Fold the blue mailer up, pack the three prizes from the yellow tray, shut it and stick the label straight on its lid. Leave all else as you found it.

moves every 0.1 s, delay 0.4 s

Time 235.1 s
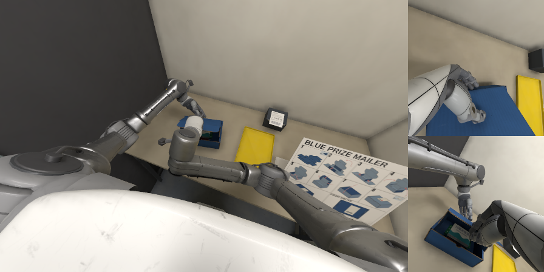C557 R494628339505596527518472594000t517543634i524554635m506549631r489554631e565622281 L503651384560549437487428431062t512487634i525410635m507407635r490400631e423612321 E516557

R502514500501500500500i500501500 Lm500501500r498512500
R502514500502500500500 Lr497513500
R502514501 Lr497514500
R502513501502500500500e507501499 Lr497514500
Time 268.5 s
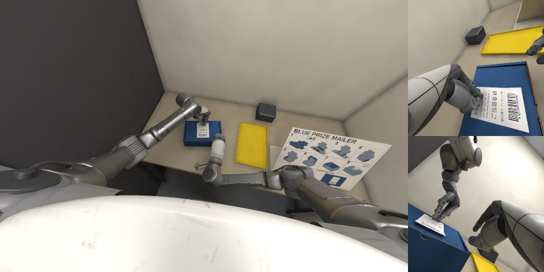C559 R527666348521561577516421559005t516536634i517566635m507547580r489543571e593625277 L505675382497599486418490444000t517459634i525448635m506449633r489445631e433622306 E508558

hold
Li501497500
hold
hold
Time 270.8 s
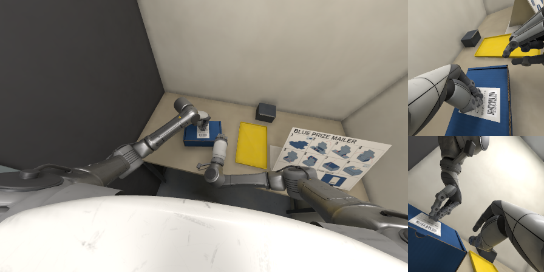C559 R528666347521560577516420558005t516536634i517566635m507547580r489543571e593626277 L504674369497599486418490444000t517459634i525448635m506447635r489445631e427627297 E508558

L499487496
L500487491
L500492484
L500497479
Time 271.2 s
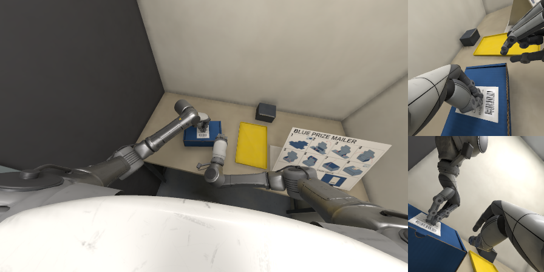C559 R528666347521560577516420558005t516536634i517566635m507547580r489543571e593626277 L504675369497599486418490444000t517459634i525448635m506448634r489445631e427627297 E508558

L500499478
L500504483
L500508490
L501510496
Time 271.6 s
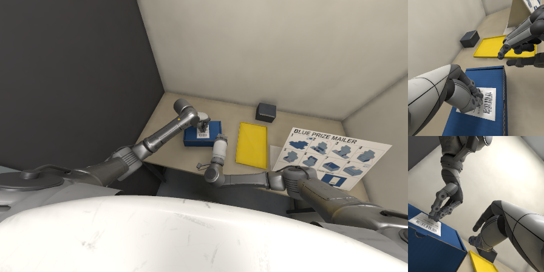C559 R528666347521560577516420558005t516536634i517566635m507547580r489543571e593625277 L504672365498599486418490444000t517458634i525448635m506447635r489445631e425628294 E508558

L501509498
L500506499
hold
hold
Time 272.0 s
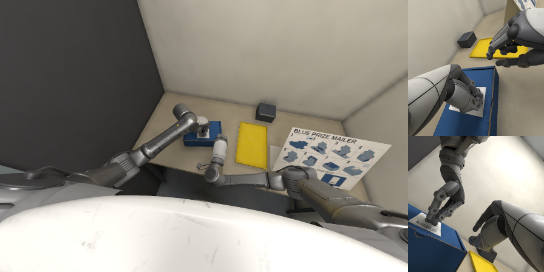C559 R528666348521560577516420558005t516536634i517566635m507547580r489543571e593626277 L504674359497599486418490444000t517458634i525448635m506447635r489445631e424630290 E508558

L499501499
hold
hold
R502495499t499496500i499504500 L497487499t500502500i502493501m500494502r500495502
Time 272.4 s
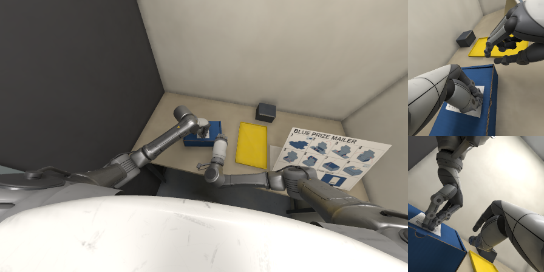C559 R528666348521560577516420558005t516536634i517566635m507547580r489543571e593626277 L504676359498599486418490444000t517458634i525448635m506448634r489445631e424630290 E508558

R505491498t499493500i499507500 L494474500t496521503i505472505m501475505r500480504
R507488497t498490500i499510500 L492465501t493539502i502450503m501455503r500458503e494494508
R508486496t498489500i500511500 L488467501t493543499i502449499m500456500r500456499
R509483496t498489500i500512500 L482471503t495531496i498472497
R510482496t498489500i500512500 L475477505t498515497i497485496m499485497
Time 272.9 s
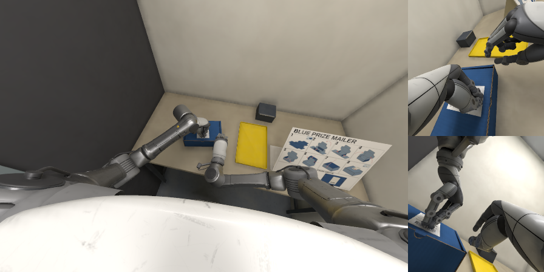C559 R528664347521561577516420558009t516532634i516569635m507547580r489543571e594625277 L503671359498599486418490444006t516463634i526442637m506440637r489439633e423629291 E508558

R510482496t498489500i500511500 L465481507i498492498m500493498r500493498
R509482497t498489499i500511500 L457482508i499491498
R509484497t498489499i500511500e511498494 L452482508i500495498
R508486497t498488500i500511500e509500492 L451483509t500499500i499499499
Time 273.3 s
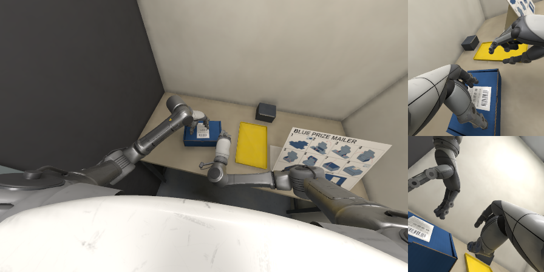C559 R532658346521561577516421559030t513519634i516583635m507547580r489543571e599623277 L496659361497599486418490444093t509506633i526397638m506396637r489395632e417626293 E508558

R507489496t498488500i500511500 L458485508
R505491497501500500500t498489500i500510500 L469488506i500496498
R503495498t498490499i500509499 L483493503
Rt499492499i500507499
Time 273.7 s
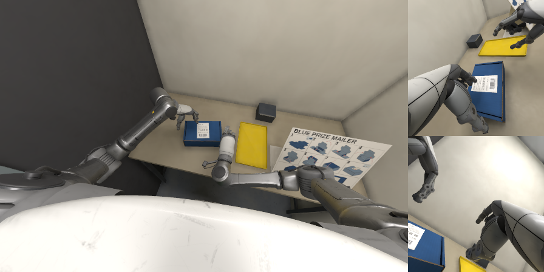C559 R536652345521561577516421559051t511505634i516597635m507547580r489543571e604622275 L478652365498599486418490444099t509507633i525393637m507392635r489391631e405621292 E508558

R501499499i500505499
R501499499
hold
hold
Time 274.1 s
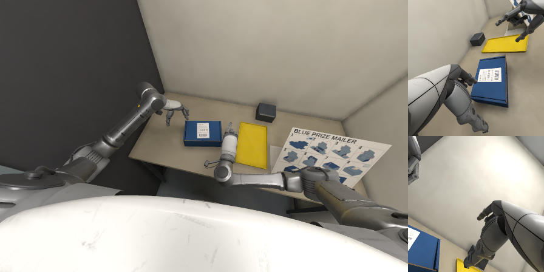C559 R537650344521560577516420558071t509492633i516610635m507547580r489543571e606621274 L469649367498599486418490444097t509506633i524394637m507392635r489391631e399617292 E508558

hold
hold
hold
hold
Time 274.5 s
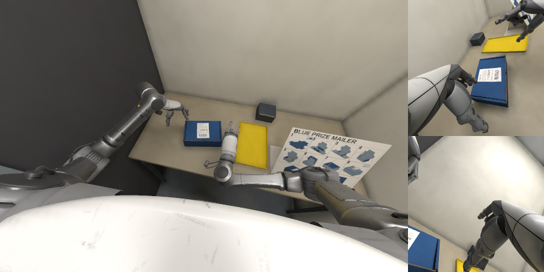C559 R537650344521560577516420558074t509490633i516612634m507547580r489543571e606621274 L469649367498599486418490444097t509506633i524394637m507392635r489391631e399617292 E508558

hold
hold
hold
hold
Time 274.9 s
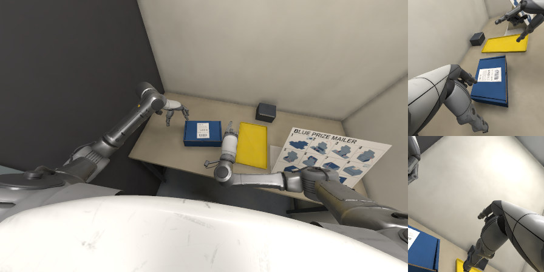C559 R537650345521560577516420558074t509490633i516612634m507547580r489543571e606621274 L469649367498599486418490444097t509506633i524394637m507392635r489391631e399617292 E508558

hold
hold
hold
hold
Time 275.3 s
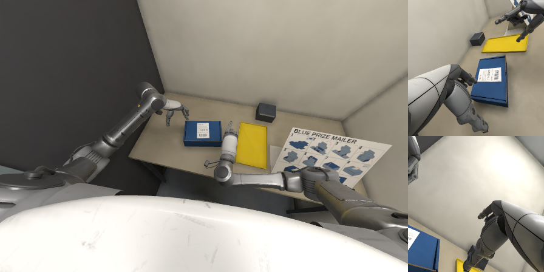C559 R537650345521560577516420558074t509490633i516612634m507547580r489543571e606621274 L469649367498599486418490444097t509506633i524394637m507392635r489391631e399617292 E508558

done
